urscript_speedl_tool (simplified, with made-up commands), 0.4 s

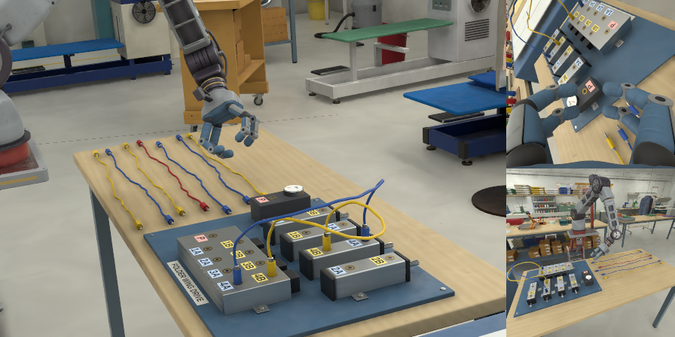R -76 511 1686, 26 68 -69, -84 51 19, 32, tips 18 -24 131, 18 24 130, -18 24 130, -18 -24 130. Base. Camera 661, -2 31 95, 100 7 0

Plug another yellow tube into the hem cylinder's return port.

speedl(in_tool([-0.179, 0.020, -0.002, 0.04, -0.04, -0.95]), a=5)
rq_move(191)
set_thumb([0.000, 0.000, 0.000])
set_index([0.000, 0.000, 0.000])
set_middle([0.000, 0.000, 0.000])
set_ring([0.000, 0.000, 0.000])
set_base([0.000, 0.000, 0.000])
